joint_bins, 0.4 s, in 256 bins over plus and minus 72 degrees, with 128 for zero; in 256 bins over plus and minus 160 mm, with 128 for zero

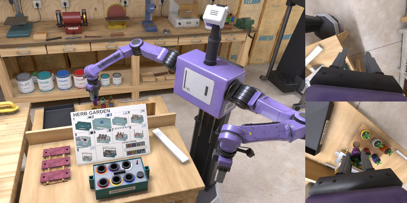R joints 133 90 28 80 -63 -84 -92, 402 -623 127, 0 0 -100, -96 -27 0, 30. L joints 141 81 46 114 -43 -115 10, 430 385 313, 0 0 -100, 85 53 0, 54. Torso joints 841. Base. Camera 1116 675 1152, -57 -58 -59, -74 68 4

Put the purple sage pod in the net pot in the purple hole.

134 127 140 146 134 104 192 76 128 128 128 128 128 128 128 148 128 128 128 128
